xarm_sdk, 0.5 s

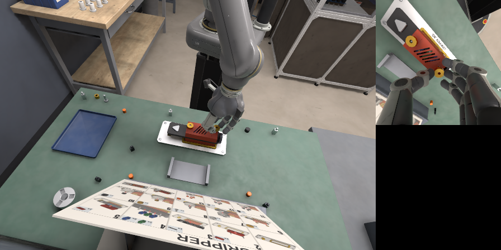R 403 184 117, 0 0 -100, -89 46 0, 21, tips 0 -21 175, 30 17 177, 0 23 179, -30 17 177. Base. Camera 817 231 641, -56 -22 -80, -47 88 9
arm.set_servo_cartesian([402.7, 183.7, 116.7, 179.8, -0.1, -117.2])
arm.set_gripper_position(117)
arm.move_thumb(0.0, -21.1, 175.4)
arm.move_index(30.3, 17.0, 176.9)
arm.move_middle(0.0, 23.1, 178.7)
arm.move_ring(-30.3, 16.9, 176.9)
base.move(0.0, 0.0, 0.0)

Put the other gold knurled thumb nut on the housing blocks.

arm.set_servo_cartesian([402.0, 184.7, 104.5, 179.8, -0.1, -117.1])
arm.set_gripper_position(32)
arm.move_thumb(0.0, -15.4, 173.5)
arm.move_index(30.3, 17.1, 176.8)
arm.move_middle(0.0, 15.5, 176.8)
arm.move_ring(-30.3, 17.5, 176.8)
